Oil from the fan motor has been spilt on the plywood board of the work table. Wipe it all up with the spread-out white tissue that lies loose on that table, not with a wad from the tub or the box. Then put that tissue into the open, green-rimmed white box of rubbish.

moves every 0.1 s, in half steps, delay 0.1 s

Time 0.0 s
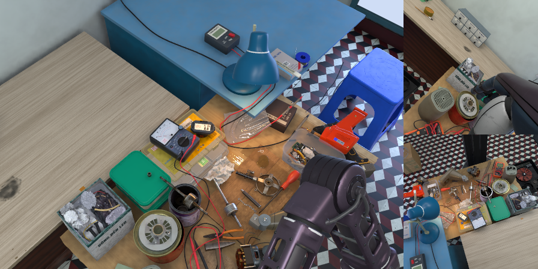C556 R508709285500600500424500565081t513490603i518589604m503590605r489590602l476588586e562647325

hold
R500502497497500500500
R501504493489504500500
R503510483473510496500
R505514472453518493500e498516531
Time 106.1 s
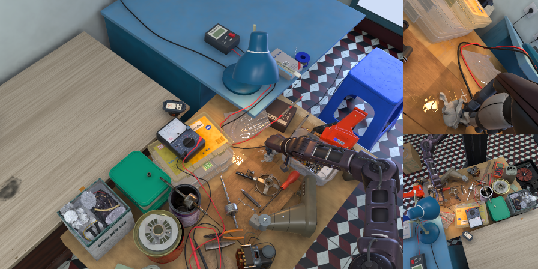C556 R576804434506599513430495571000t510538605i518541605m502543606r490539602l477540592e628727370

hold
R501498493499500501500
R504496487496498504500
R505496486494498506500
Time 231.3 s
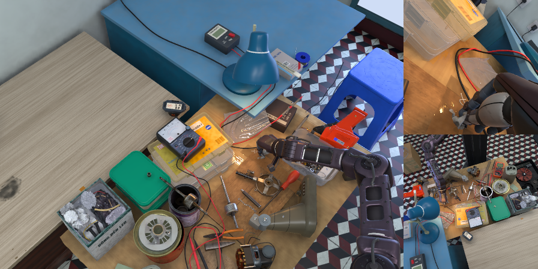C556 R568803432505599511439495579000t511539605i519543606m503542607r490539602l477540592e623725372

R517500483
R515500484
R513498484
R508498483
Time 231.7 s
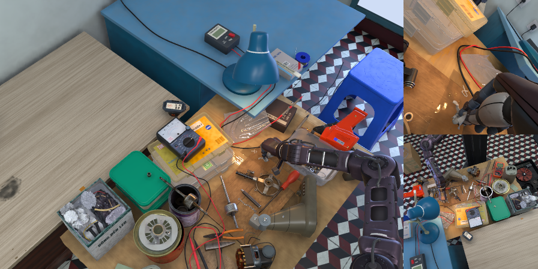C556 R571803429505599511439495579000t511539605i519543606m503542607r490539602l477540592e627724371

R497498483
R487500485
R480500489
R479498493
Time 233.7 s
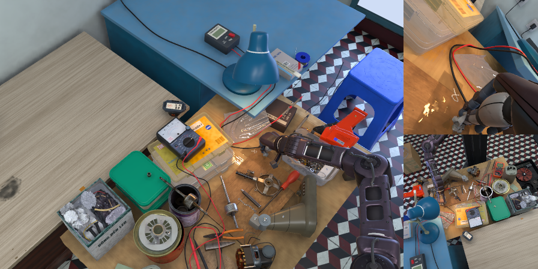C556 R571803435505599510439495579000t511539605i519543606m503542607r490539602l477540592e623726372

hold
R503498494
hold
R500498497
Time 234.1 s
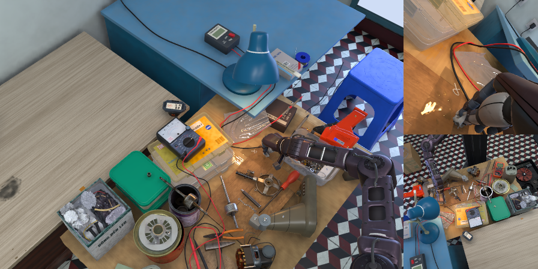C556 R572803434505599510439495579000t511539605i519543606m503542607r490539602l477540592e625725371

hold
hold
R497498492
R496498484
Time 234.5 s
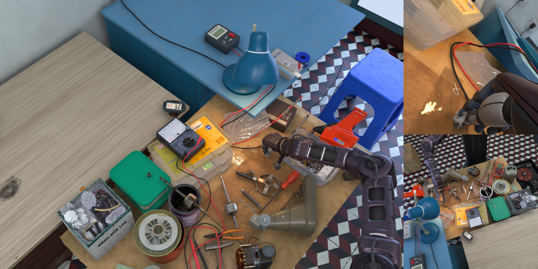C556 R572803434505599510439495579000t511539605i519543606m503542607r490539602l477540592e625725371

R490498482
R486498486
R484500496
R486500506
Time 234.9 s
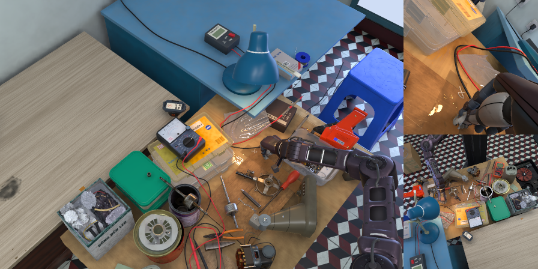C556 R571803431505599511439495579000t511539605i519543606m503542607r490539602l477540592e626725371

R486496506
R486492497
R484490490
R486490486
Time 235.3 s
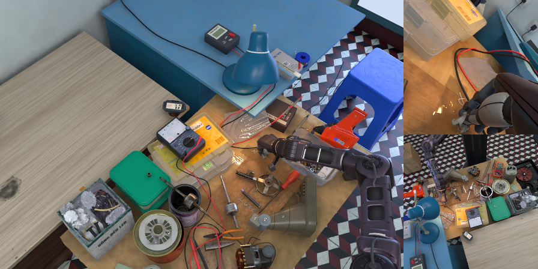C556 R568802432505599510439495579000t511539605i519543606m503542607r490539602l477540592e624726371

R484492485
R486492483
R483492483
R480490480
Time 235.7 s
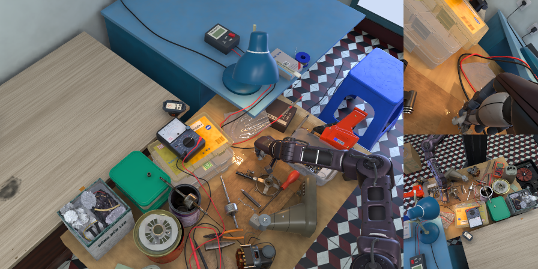C556 R565801429505599511439495579000t511539605i519543606m503542607r490539602l477540592e624725371

R476488479e493494504
R476488479
R486492486
hold
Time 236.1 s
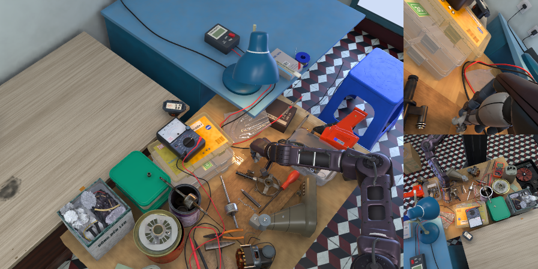C556 R560799426505599511439495579000t511539605i519543606m503542607r490539602l477540592e623724372

hold
hold
hold
hold
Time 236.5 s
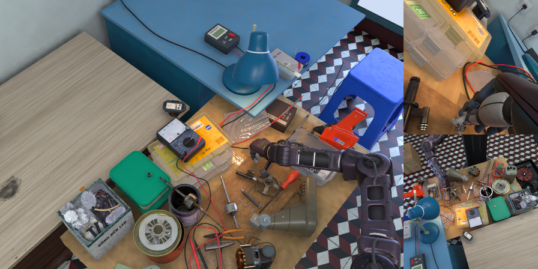C556 R560799426505599511439495579000t511539605i519543606m503542607r490539602l477540592e623724372

hold
hold
hold
hold
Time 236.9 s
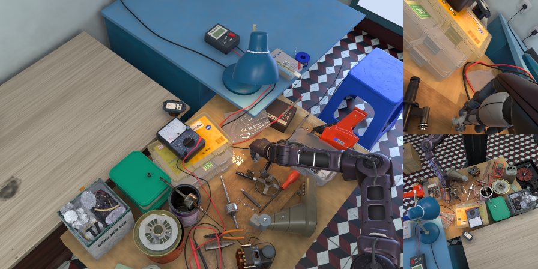C556 R560799426505599510439495579000t511539605i519543606m503542607r490539602l477540592e623724372

hold
R510500507
R523502517
R531504522
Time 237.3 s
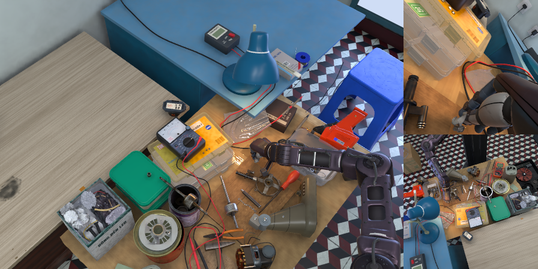C556 R562799427505599510439495579000t511539605i519543606m503542607r490539602l477540592e624724372

R531502522
R530502521
R527504518
R519510513
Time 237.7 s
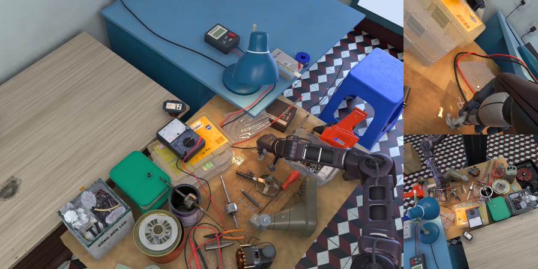C556 R568800431505599510439495579000t511539605i519543606m503542607r490539602l477540592e625724371

R509518506
R500518500
R497514497
R499508496
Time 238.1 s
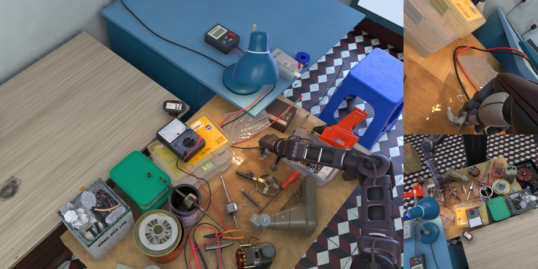C556 R569803433505599510439495579000t511539605i519543606m503542607r490539602l477540592e624725371

R500502494
R503498494
R506498497
R506498500
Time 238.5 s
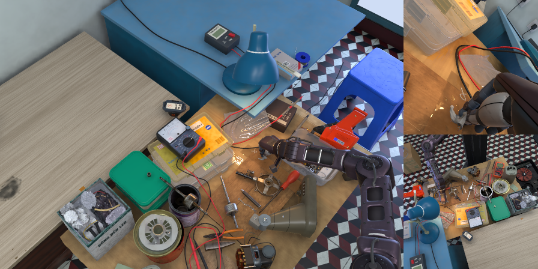C556 R570804432505599510439495579000t511539605i519543606m503542607r490539602l477540592e624726371

R504500501
R503498503
R503498503
R500498503
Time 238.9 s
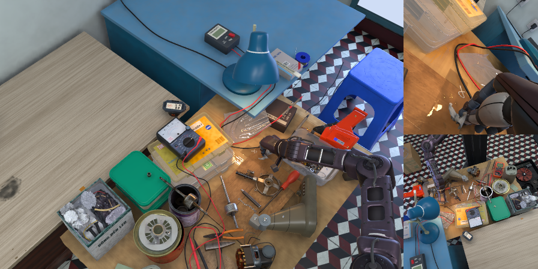C556 R571804433505599510439495579000t511539605i519543606m503542607r490539602l477540592e625726371

R499500504
R497498503
R496498501
R494498500
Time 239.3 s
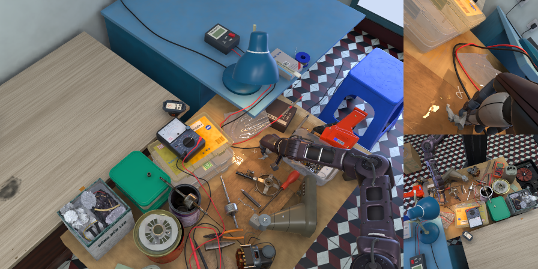C556 R571804434505599510439495579000t511539605i519543606m503542607r490539602l477540592e624726371

R493500499
R493500499
R494500497
R496498496
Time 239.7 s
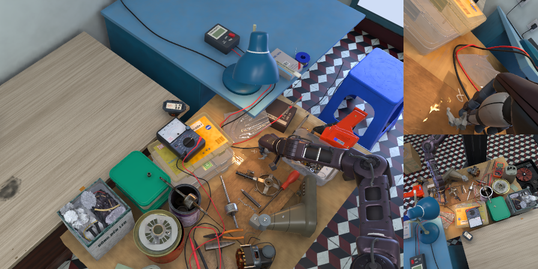C556 R569804434505599510439495579000t511539605i519543606m503542607r490539602l477540592e623726372

R496498493
R497498492
R500498492
R500498492
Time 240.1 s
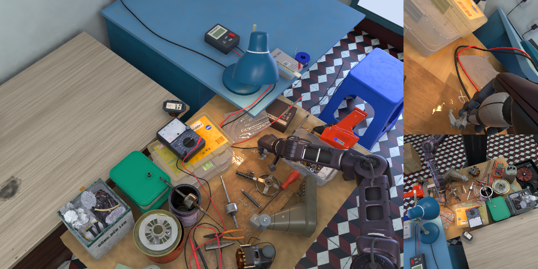C556 R569804433505599510439495579000t511539605i519543606m503542607r490539602l477540592e623726372

R501498493
R504498493
R506498494
R504500496
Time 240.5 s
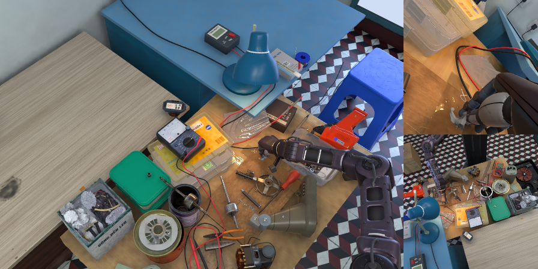C556 R569804432505599510439495579000t511539605i519543606m503542607r490539602l477540592e624726371

R506500497
R506498500
R506498500
R504498501
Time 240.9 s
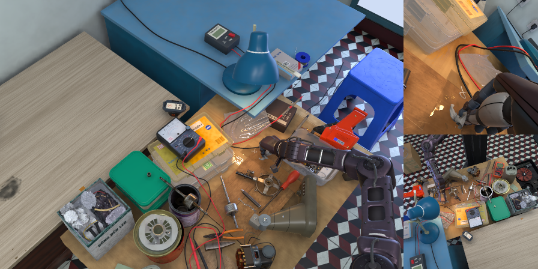C556 R570804432505599511439495579000t511539605i519543606m503542607r490539602l477540592e625726371

R503498503
R501498504
R500498506
R497500506
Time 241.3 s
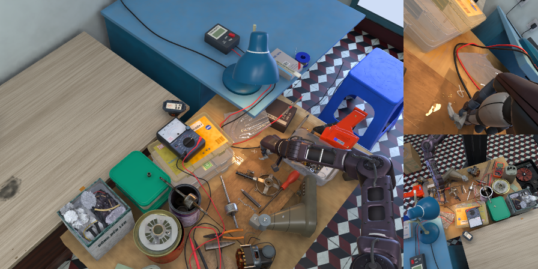C556 R571804433505599510439495579000t511539605i519543606m503542607r490539602l477540592e625726371

R496500504
R496498501
R494498500
R493498499
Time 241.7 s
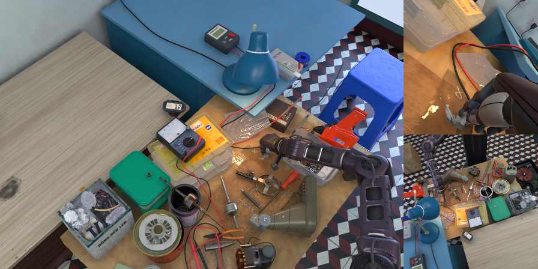C556 R571804434505599510439495579000t511539605i519543606m503542607r490539602l477540592e624726371

R493498499
hold
hold
hold
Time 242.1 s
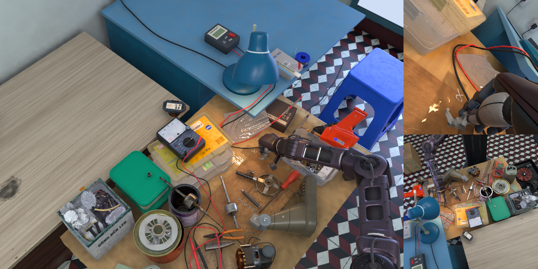C556 R570804434505599510439495579000t511539605i519543606m503542607r490539602l477540592e623726372

hold
R497500497
R496500496
R494498494
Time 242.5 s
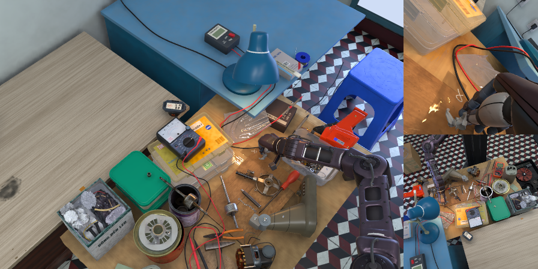C556 R569804434505599510439495579000t511539605i519543606m503542607r490539602l477540592e623726372

R496498493
R497498492
R499498493
R500498492
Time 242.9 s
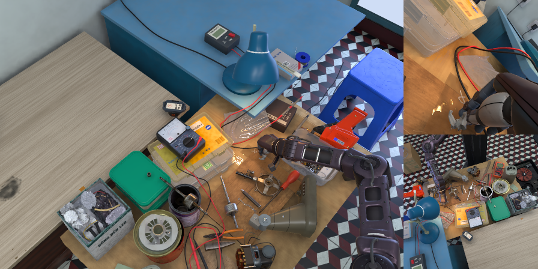C556 R569804433505599510439495579000t511539605i519543606m503542607r490539602l477540592e623726372

hold
R503500491
R504500493
R506498494
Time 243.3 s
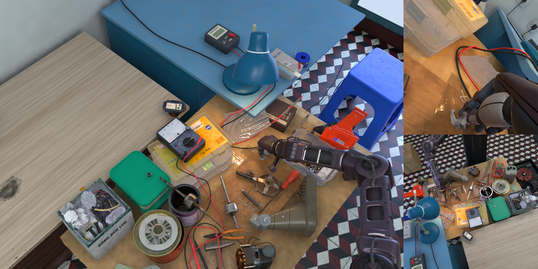C556 R569804432505599511439495579000t511539605i519543606m503542607r490539602l477540592e624726371

R504498496
R504500496
R506500497
R506498500
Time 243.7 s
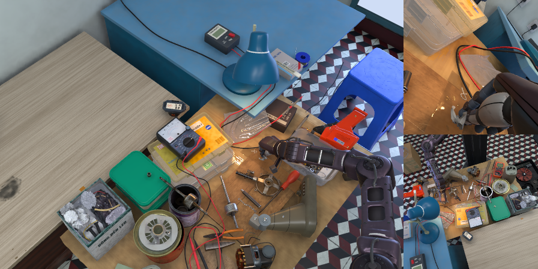C556 R570804432505599511439495579000t511539605i519543606m503542607r490539602l477540592e625726371

R506498500
R504498501
R503500503
R501500504
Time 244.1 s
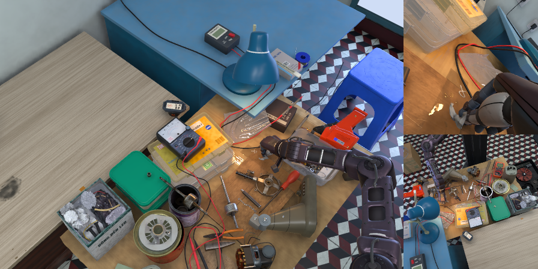C556 R571804432505599511439495579000t511539605i519543606m503542607r490539602l477540592e625726371

R500498506
R500498506
R497498503
hold
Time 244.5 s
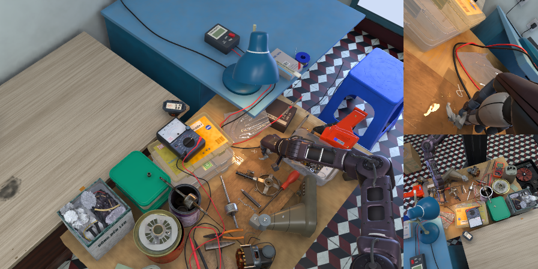C556 R571804434505599510439495579000t511539605i519543606m503542607r490539602l477540592e624726371

R497498497
R497498492
R498498487
R498498484
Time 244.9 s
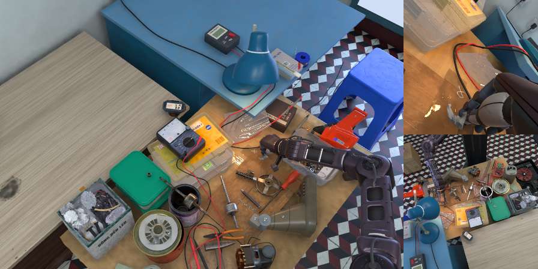C556 R571804433505599511439495579000t511539605i519543606m503542607r490539602l477540592e624726371

R498500484
R498500482
R498498484
R497498486
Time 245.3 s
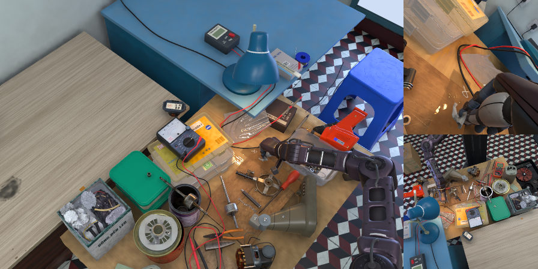C556 R571804430505599511439495579000t511539605i519543606m503542607r490539602l477540592e626726371

R496500490
R496500493
R496500493
hold
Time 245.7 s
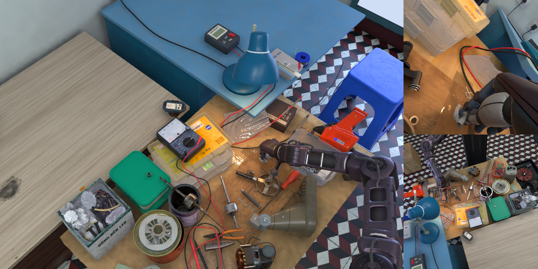C556 R570804429505599511439495579000t511539605i519543606m503542607r490539602l477540592e627726370

R499498493
R501498493
R504498493
R506498497
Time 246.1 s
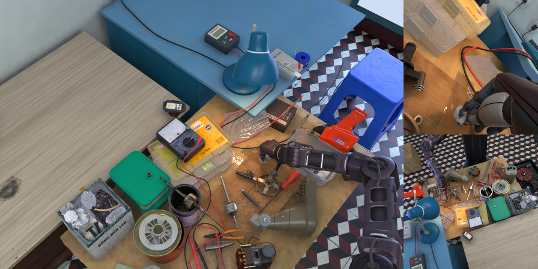C556 R570804428505599511439495579000t511539605i519543606m503542607r490539602l477540592e627726370

R506498500
R504500501
R503500503
R500498503
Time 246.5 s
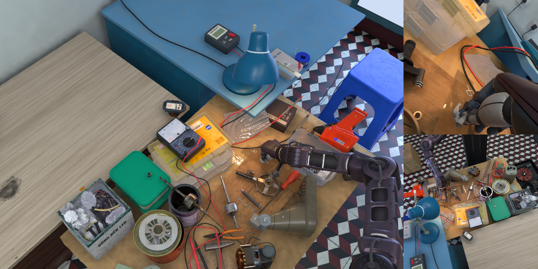C556 R571804428505599511439495579000t511539605i519543606m503542607r490539602l477540592e628725370

R497498503
R496498501
R494498500
R490494496
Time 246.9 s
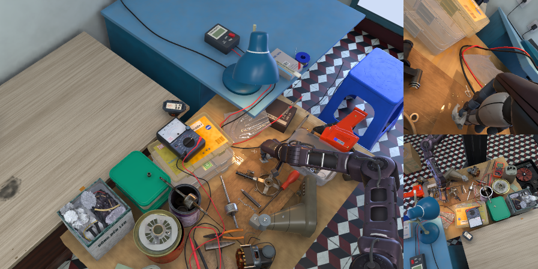C556 R570804429505599510439495579000t511539605i519543606m503542607r490539602l477540592e627726370

R487490493
R489490494
hold
hold
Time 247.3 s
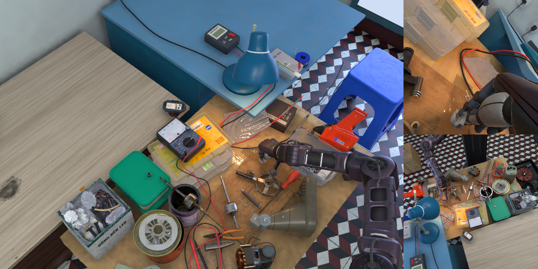C556 R569803428505599511439495579000t511539605i519543606m503542607r490539602l477540592e627725370

hold
hold
R493492493
R484484490
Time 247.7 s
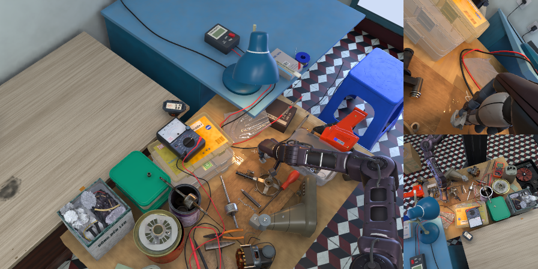C556 R568803428505599510439495579000t511539605i519543606m503542607r490539602l477540592e627725371

R476482490e493490504
R470486490
R467490490
R470490490
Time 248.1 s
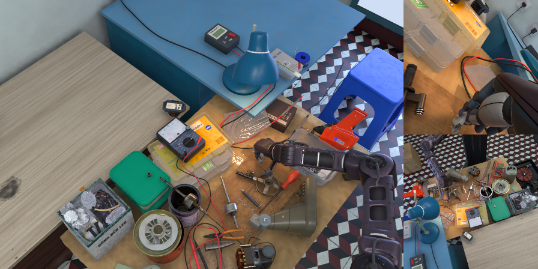C556 R563800426505599511439495579000t511539605i519543606m503542607r490539602l477540592e625724371

R482494493
hold
R497498497
R499498499
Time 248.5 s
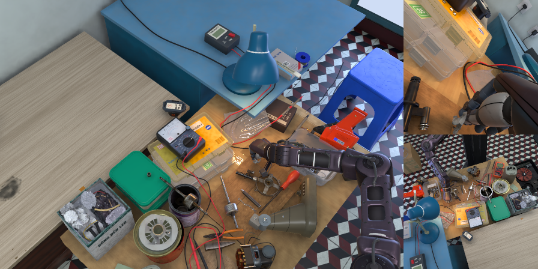C556 R560799426505599510439495579000t511539605i519543606m503542607r490539602l477540592e623725372

hold
hold
hold
hold
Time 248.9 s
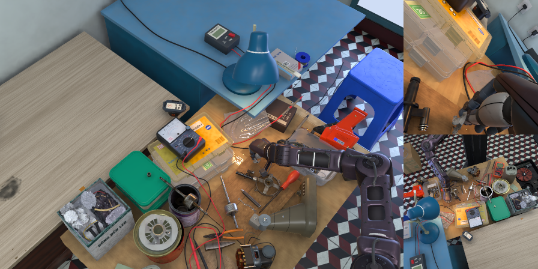C556 R560799426505599510439495579000t511539605i519543606m503542607r490539602l477540592e623725372

hold
hold
hold
hold
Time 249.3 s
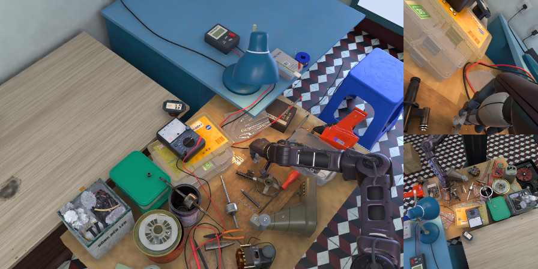C556 R560799426505599510439495579000t511539605i519543606m503542607r490539602l477540592e623725372

R514500505
R526502514
R533504518
R531506517
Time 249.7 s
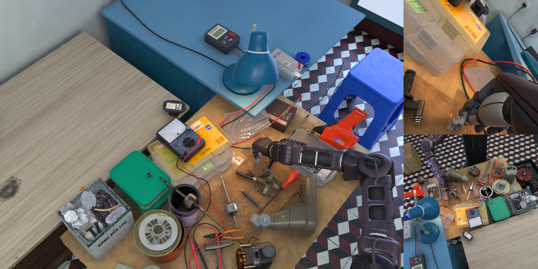C556 R563799428505599510439495579000t511539605i519543606m503542607r490539602l477540592e624724372

R524510512
R517514508
R507518504
R504518501
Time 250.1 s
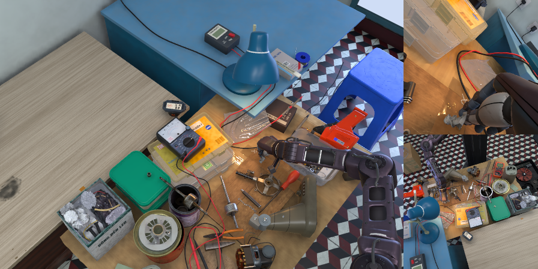C556 R568802430505599510439495579000t511539605i519543606m503542607r490539602l477540592e625725371

R504512499
hold
R503500497
R504500499
